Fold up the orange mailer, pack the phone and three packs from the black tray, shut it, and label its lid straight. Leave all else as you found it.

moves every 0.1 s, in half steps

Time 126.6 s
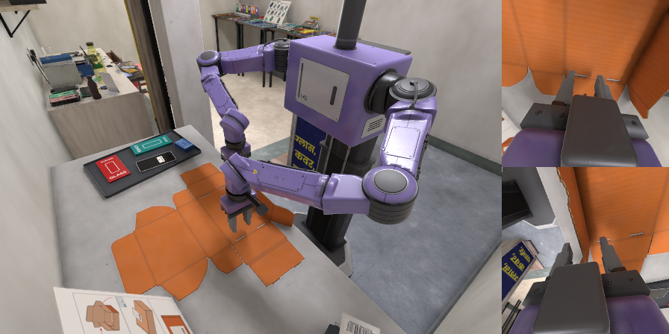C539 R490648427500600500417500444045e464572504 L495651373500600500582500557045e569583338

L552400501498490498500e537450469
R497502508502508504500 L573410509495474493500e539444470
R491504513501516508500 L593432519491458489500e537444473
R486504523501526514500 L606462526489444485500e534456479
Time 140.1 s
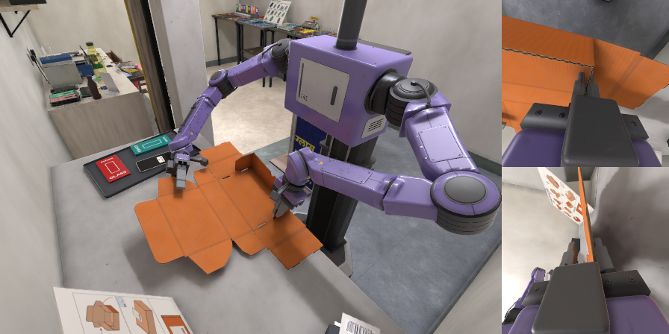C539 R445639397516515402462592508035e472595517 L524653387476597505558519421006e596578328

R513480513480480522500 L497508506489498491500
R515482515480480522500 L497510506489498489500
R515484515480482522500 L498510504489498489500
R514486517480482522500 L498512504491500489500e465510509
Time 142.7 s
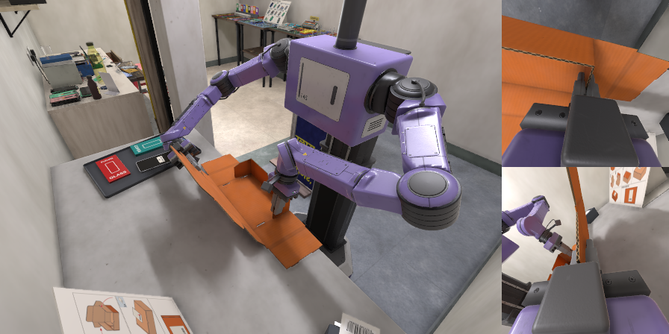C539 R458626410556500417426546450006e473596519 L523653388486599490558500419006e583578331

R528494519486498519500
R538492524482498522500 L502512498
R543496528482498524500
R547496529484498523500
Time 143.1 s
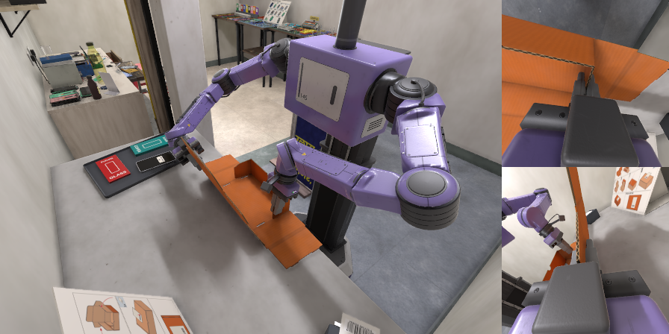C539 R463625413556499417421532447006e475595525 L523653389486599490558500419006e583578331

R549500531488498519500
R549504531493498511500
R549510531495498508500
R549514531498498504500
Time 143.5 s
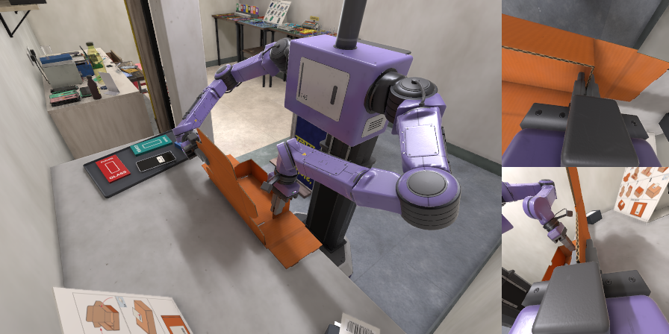C539 R469623417556499417419520445006e477593532 L523653388486599490559500419006e583578331

R544518526498498504500
R536522522
hold
R512520505
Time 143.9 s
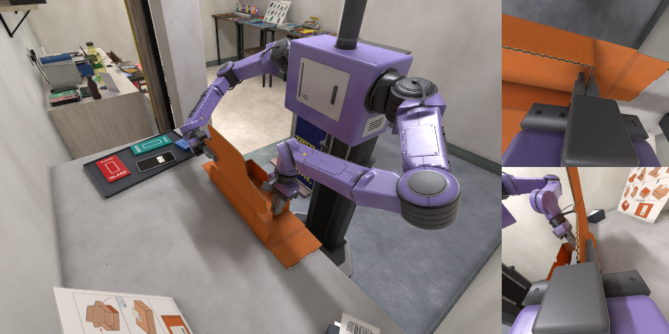C539 R476623422556499417419516444006e479592537 L523653388486599490559500419006e582578331

R494518495507500491500
R479516484511500485500e496514482
R463516472516500477500
R453518465519502474500
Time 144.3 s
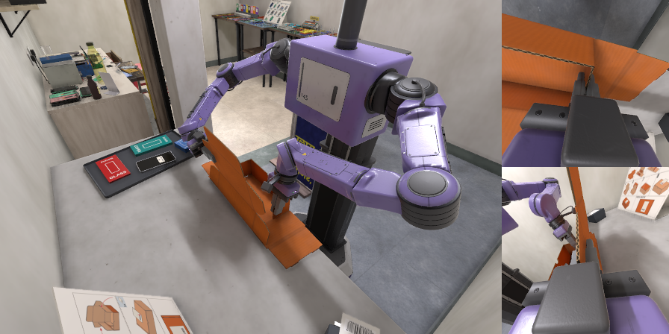C539 R473623420557499418420523444006e478593535 L523653388486599490559500419006e583579331

R447522463521502470500
R446526461521502470500
R448528461523500468500
R449530463523500466500
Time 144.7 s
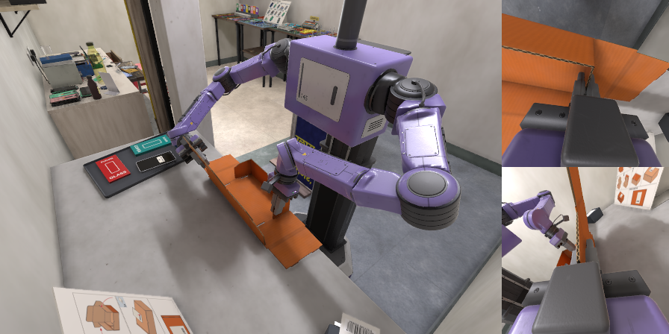C539 R464624414556498417426542448006e475595526 L523653388486599490559500419006e583579331

R453532465526500464500
R455532468525500466500
R463528472521502470500
R472522477518500478500
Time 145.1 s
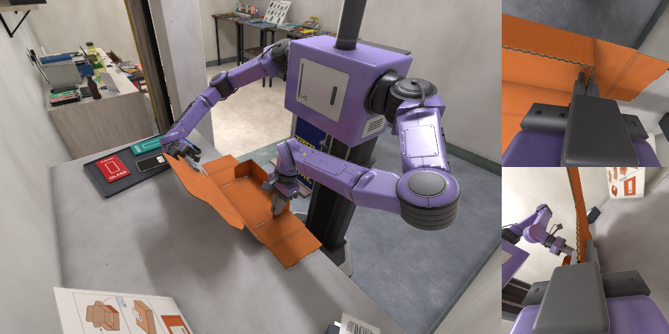C539 R456629409556498417436562455006e472596515 L523653388486599490559500419006e583579331

R483514484511500485500
hold
hold
hold
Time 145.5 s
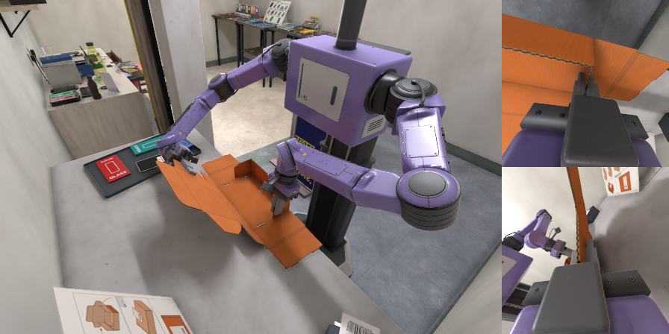C539 R454631407556498417440568458006e472597512 L523653388486599490559500419006e583579331

hold
R500502498500500500540 L504512498498496502500
R496502502500500500540 L506510497498490504500
R480504518500500500540 L509508495495484506500
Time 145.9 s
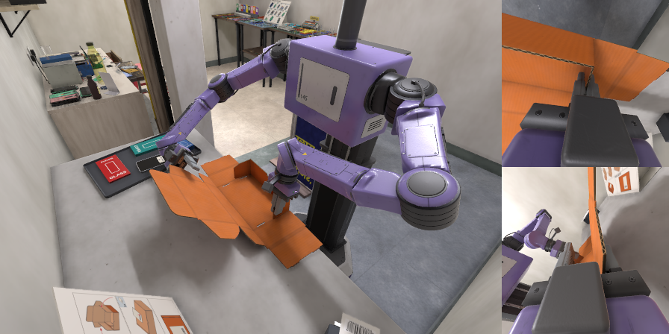C539 R454631407556498417440568458058e472597512 L524653388486598489561500421006e583579331

R462508541502500500514 L511506491495478508500
R439512566 L513504491495476508500
R428516583506496505500 L513504489495474508500
R440520581515484513500 L513502491493474507500
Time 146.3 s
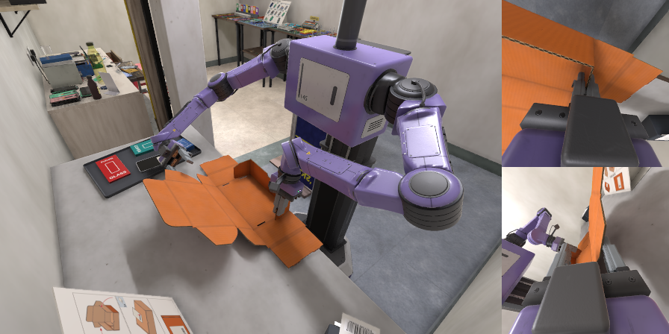C539 R444633418557501418439568459060e472596512 L525653387483597485571501430006e584578331

R459524568526472525500 L513502491495476508500e508508501
R483528549535462534500 L513500493495480508500
R497526536539460536500 L511500495497484508500
R502520520530470527500 L506502497497490506500
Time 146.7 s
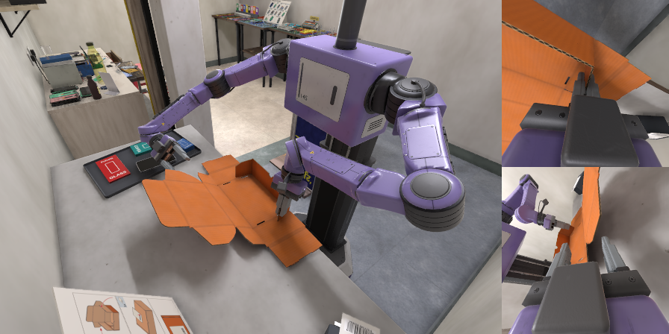C539 R441637427569525433436565458060e469591505 L527652386482596480579503438006e585579331

hold
hold
R500502502
hold
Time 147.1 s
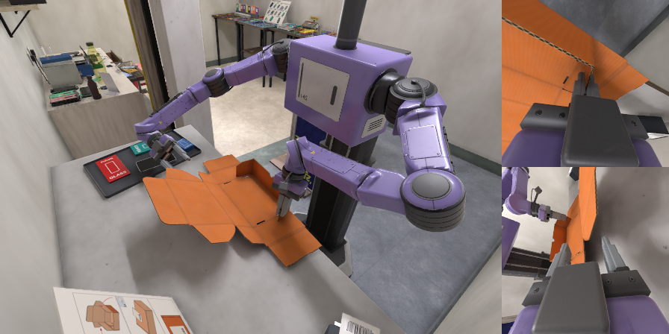C539 R441638428571531437435564459060e468589503 L527652386481596480580503440006e585579331

hold
R505508507513486511500e497494490 L500502500500500500540
R509516513526474525500e492482481 L500502500500500500540
R512522517535462534500e491472473 L500502500500500502540
R514526517539460538500 L502496500500498502524
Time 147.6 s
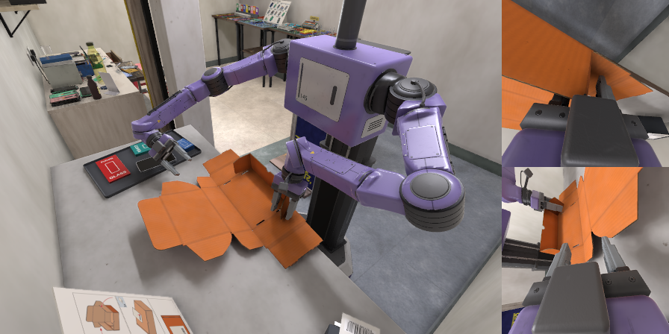C539 R442640429574545449434562458060e467586501 L527653386482596480580503439046e585579331

R518528520541458538500 L508474505504492498500
R522530520541458538500 L511446509511482495500
R538540520535462534500 L512422499521466488500
R554548519530470527500 L514412483532448481500e542452484
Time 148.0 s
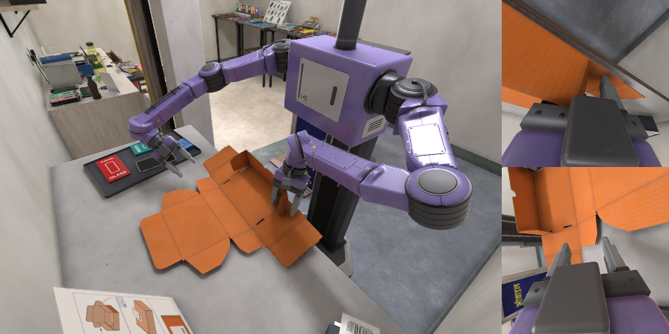C539 R446645432570568479431557455060e466581498 L529646386485598483585504447060e586575329

R559546516518480518500 L508426459543434476500
R553536509 L502448438549426475500
R546528504 L497466423551422475500
R540524504e502514524 L492474415551422473500
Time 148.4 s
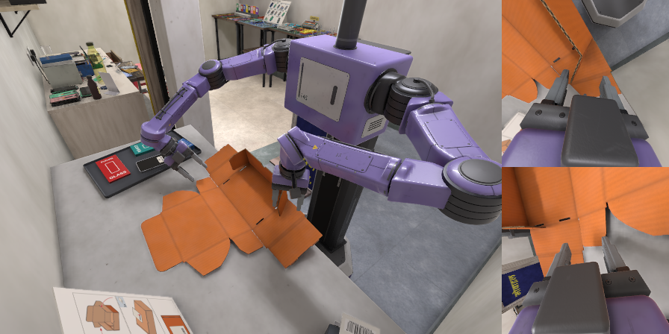C539 R455652434566575491431556454060e465580502 L529636378501600506599500484060e597569327

R528518503 L484484414551422471500
L472496413549424469500
L450520415546430464500
L429542419540440460500e421528508
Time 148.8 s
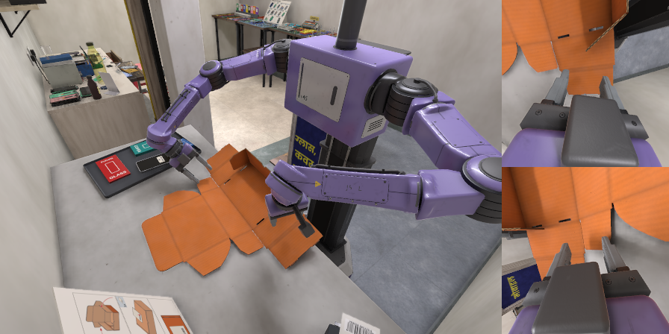C539 R459654435566575491431556454060e466582504 L526635364510593536595481525060e601568327

L413558423536448457500e390538517
L408566433534452459500e371548530
L415570470528458464500e376548538
L427568507523468472500e393550544
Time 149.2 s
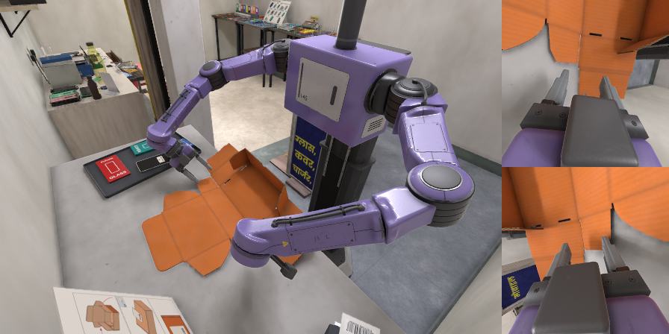C539 R459654434566575491431556454060e466582504 L511644352517579558577453543060e581575331

L457556532514480481500e434540534
L486540539
L506528537
L515520532
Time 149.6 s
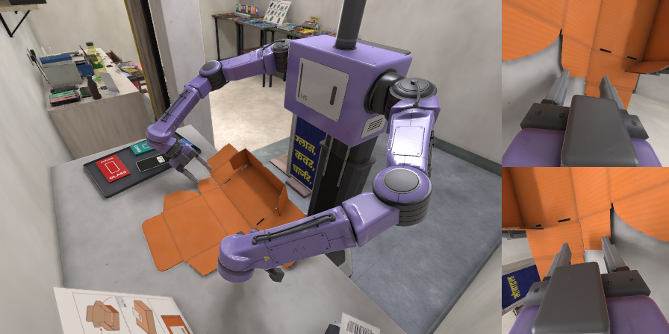C539 R459654434566575491431556454060e466582504 L506652358518574565569444546060e574580335

L512514521
hold
L504504504
hold
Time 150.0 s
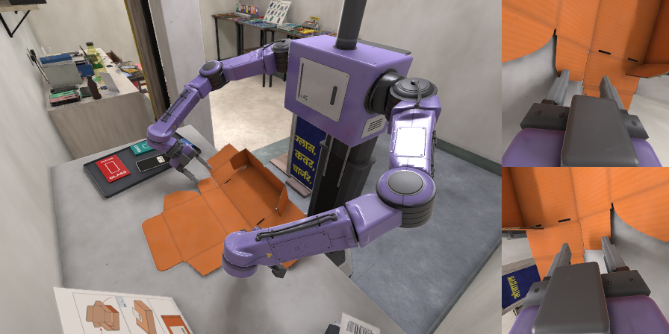C539 R459654434566575491431556454060e466582504 L508654360518574564569444546060e575581334

hold
hold
R493496511500500500480 L504480502
R486494523502502500500 L511462507
R479492532512508499500 L532452521
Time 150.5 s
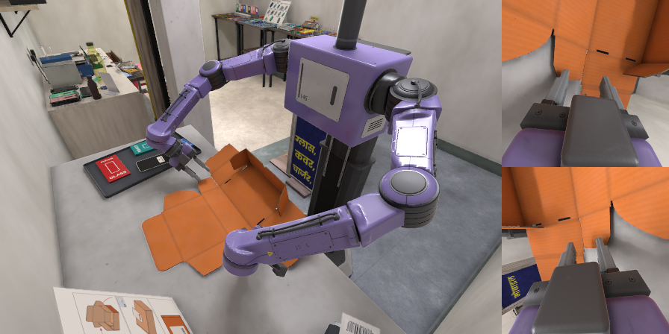C539 R458654435566574491431556454040e466581505 L508653360518574564569444546060e576579333

R481494532522514496500 L555456535500502500500
R486496523531520495500 L576468548500504500500e575482475
R491498513535524495500 L585480552e578490479
R493500507537524496500 L589488555500504500500
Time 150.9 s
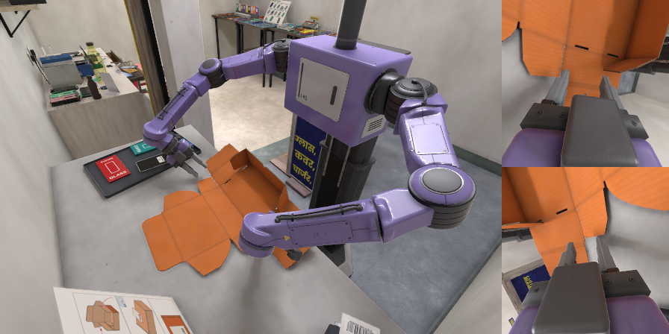C539 R455653440567574495429563470040e465580504 L519646367518575564570444545060e587576329

R495502506539526496500 L585494552500504500500
R498500502539524496500 L562504540
R498500502539526496500 L534514521
R498502500537524496500 L513524507
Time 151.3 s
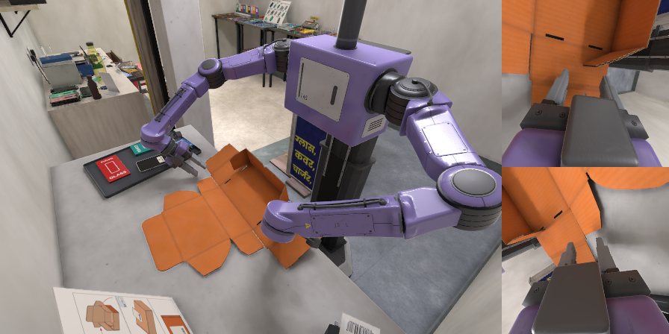C539 R455653441569573501428569492040e465578499 L530645374519575563570445545060e597575328

R498504500537526494500 L502528502
R498502500537526494500 L500528500
R498502500539526494500 L500528500
R498502500539524496500 L500528500
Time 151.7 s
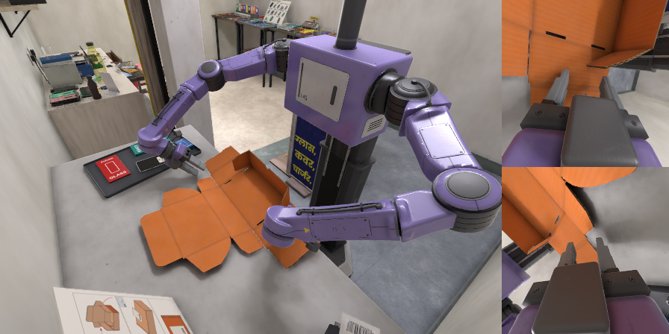C539 R454653441572569506431570517040e466579493 L530650374520575563570444544060e596576328

R498502500537524496500 L500528500
R500502500530520497500 L500524500
R500502500524516496500 L500520500
R500500500514510497500
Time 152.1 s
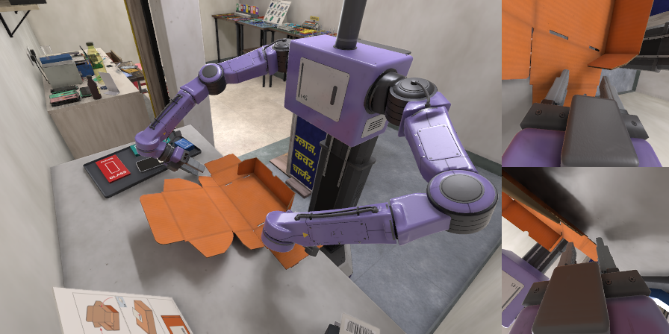C539 R454654441575566510437566542040e467580487 L530655374520575563570444544060e595578328

hold
hold
hold
R505502490498500504500e497500512
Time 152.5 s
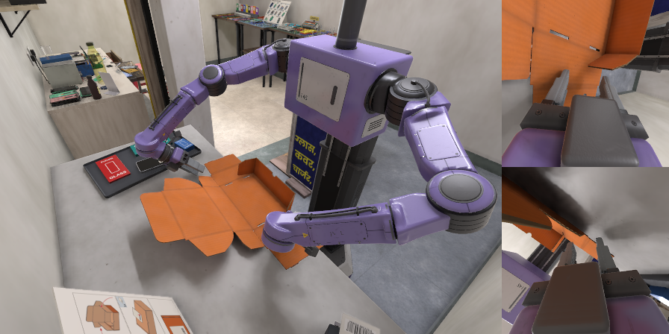C539 R454654441576565510438565545040e468580486 L530655374519575563570445544060e595578328

R512504483495500510500
R519504474495500512500
R523500468495500510500
R527492468495500506500
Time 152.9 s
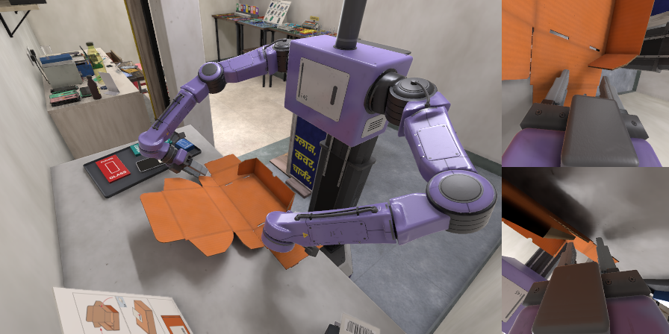C539 R457654436572569509435562543040e467579489 L530655374519575563570445544060e595578328

R530484477
R531474487
R533470493
R531472495
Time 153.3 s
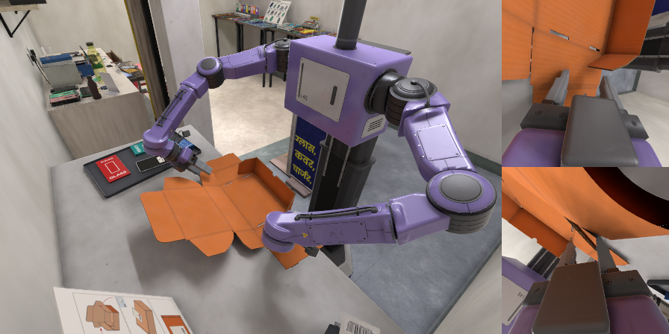C539 R462650434571570508434562543040e465575492 L530655374519575563570445544060e595578328

R525480494
R517488496
hold
hold
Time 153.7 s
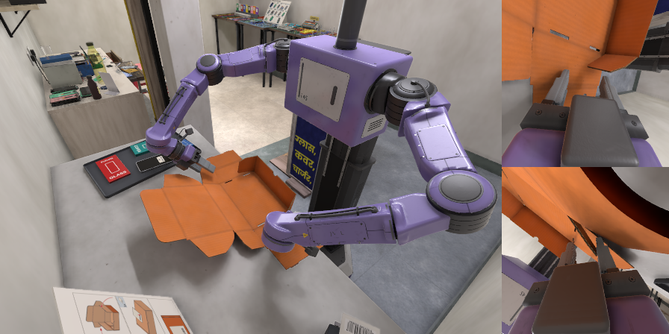C539 R465648434571570508434562543040e465573494 L530655374519575563570445544060e595578328

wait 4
R500500498
hold
hold
R500500498500500500460
hold
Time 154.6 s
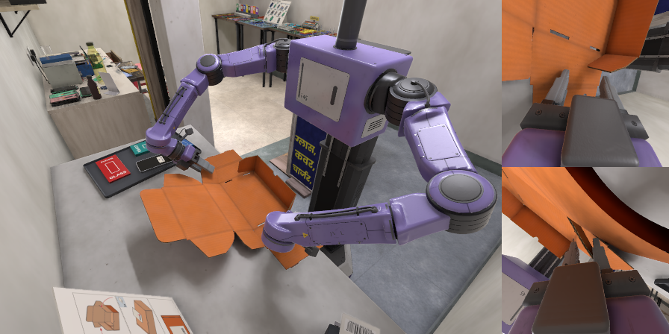C539 R465648433571570508434562543028e465573494 L530655374519575563570445544060e595578328

hold
hold
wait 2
R502506500498502502500
R506512499495504506500
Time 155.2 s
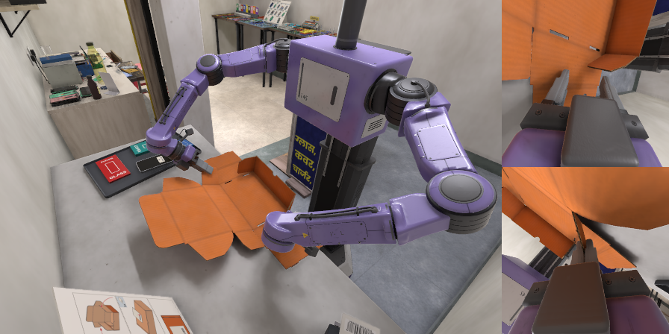C539 R465648433571570507434563542006e465573494 L530655374519575563571445544060e595578328

R512512501491504513500
R514506503486502523500e493486554
R514500505483500529500e495480570
R513498507481500530500
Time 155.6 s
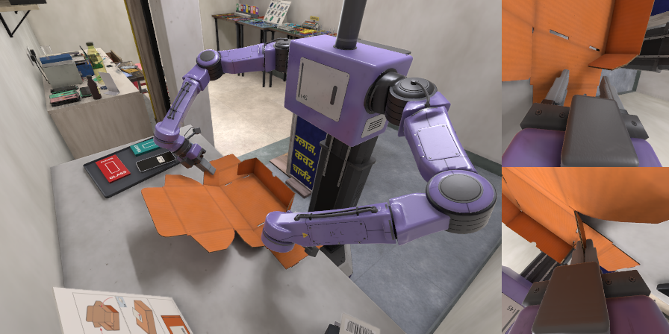C539 R467650434562579500427557539006e464571502 L530655374519575563571445544060e595578328

R513498507481500530500
R513500507481498530500 L502502498
R513500507481498530500 L505498486
R513502507481498530500 L509492471
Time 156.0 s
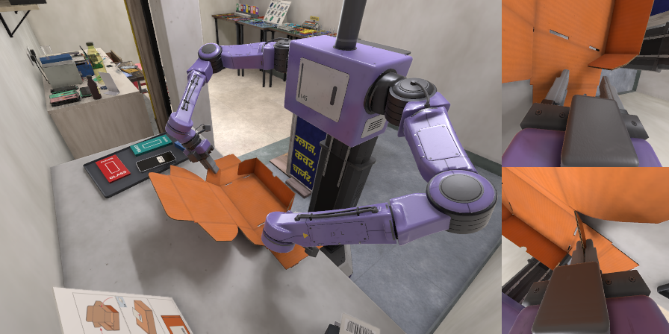C539 R470650435547588491418547532006e464568513 L530654374519575563571445544060e595578328

R511502507483500527500 L511486449
R510500505486500521500 L506482438e514492497
L484484436e492500501
L461490444
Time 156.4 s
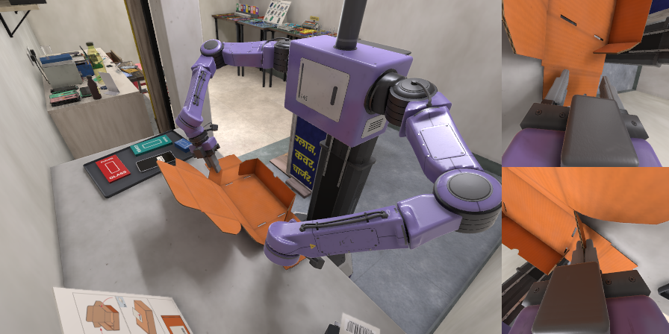C539 R471650436537592484413540529006e465566520 L530652364519575563570444544060e597577328

R500502500500500502500 L440498452
L434504455
L429504461
R500500502 L429504469
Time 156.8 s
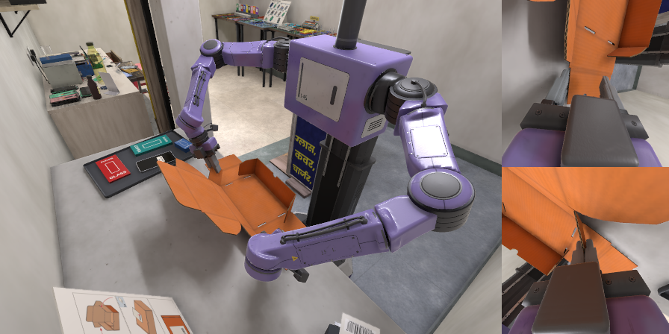C539 R471650436537592485413540529006e465566520 L519652357520574564570444544060e587578330

L430506493
L438508518
L450508535e454518520
L466506537
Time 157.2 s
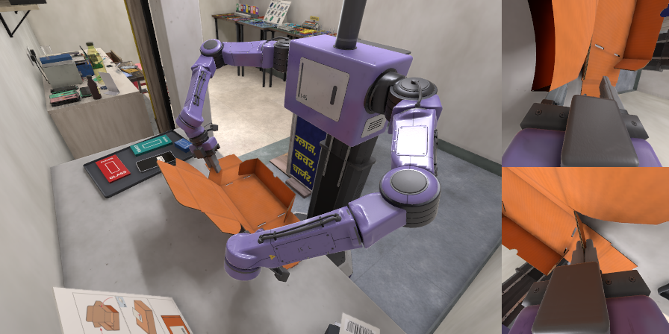C539 R471650436537592485413540529006e465566520 L510653358520575564570444544060e576580334

L481504526
hold
hold
hold
L500500500
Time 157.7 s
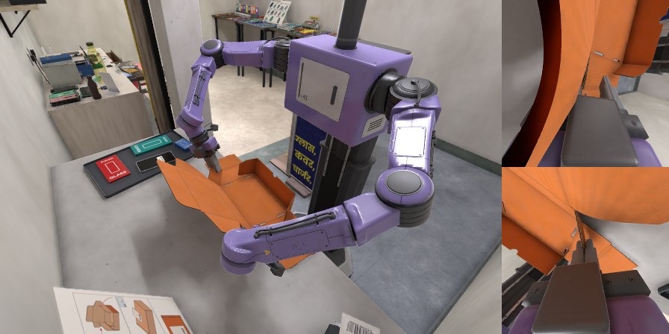C539 R471650436537592485413540529006e465566520 L508654361519575564570444544060e574581335

hold
L500500500500502500460
R504500500500502500500 L498500498500504500460
L498500498500504500460
L498500498500502500470
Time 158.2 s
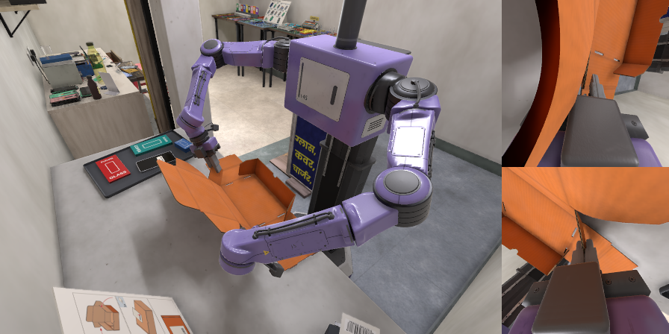C539 R471650436537592484413540530006e466566520 L508654361520575563571444543017e574581335

hold
hold
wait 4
R502498500
hold
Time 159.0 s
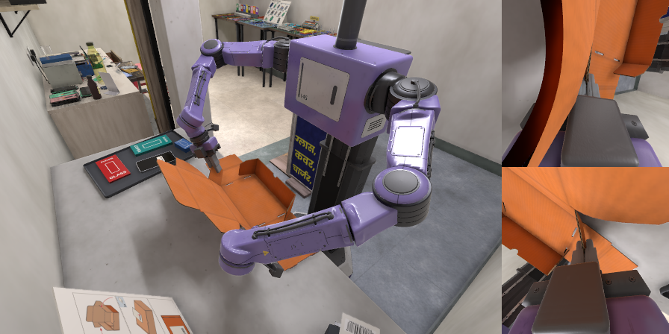C539 R471650436537592484413540530006e466566521 L508654361520575563571444543006e573581335

hold
hold
R502500500502504502500e501502506 L502498502496496498500
R504500500504506502500e500502500 L504496504494490497500
R504498498504508504500 L508494505490482495500
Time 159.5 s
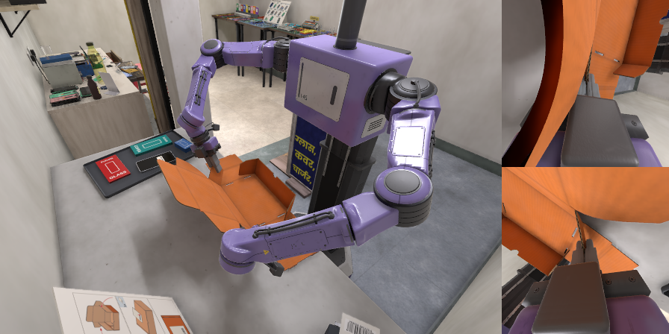C539 R472650436536592484414540531006e466566521 L508654361520575563570444544006e574580335

R504498498504508504500 L509492507487478493500
R504498498506508505500 L511490509485474490500
R506498499506510505500 L511490509485474490500
R511496495513522507500 L509490511485474490500
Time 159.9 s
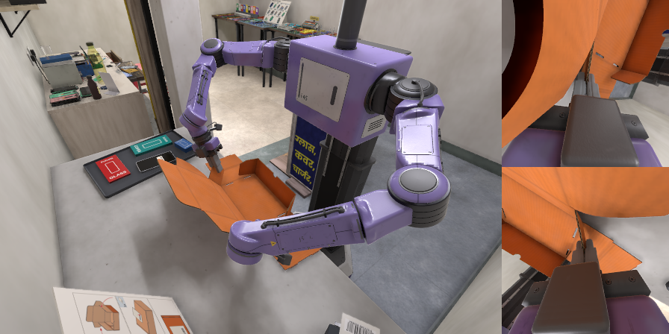C539 R473650436533593485415536537006e466565521 L509652362515579559560445559006e579577332

R517492490521536512500 L509490511485474490500
R521492486529548517500e492468457 L509490511485472490500
R524492482532554519500e491464445 L509490511485472490500
R522494480532554521500e492464435 L509490513485472490500e519482492
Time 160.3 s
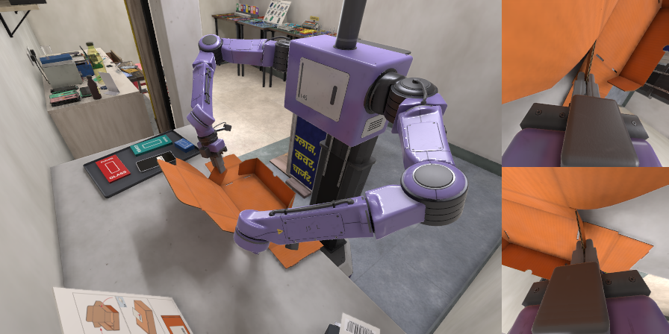C539 R475649435524596490422526557006e464560515 L511651364511583554549448570006e583574330

R520494478532554521500 L505490513485474490500
R513498473530554519500 L499492510485474490500
R505498468530556519500 L491492505485474492500
R497500464530556519500 L488492503485474492500
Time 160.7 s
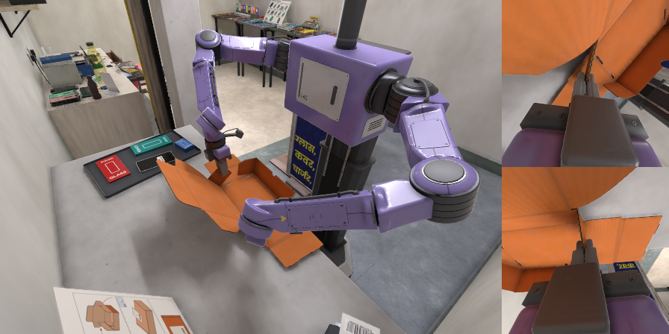C539 R478648431512599503442505581006e464554501 L511650366508587548534452581006e584571329

R494502461530556521500e519474391 L485492505485474492500
R492504459530554521500e525482392 L484492502485474490500
R490504459530554519500e528494396 L482494504485472490500
R486506458530554519500e534500397 L482494502485472490500
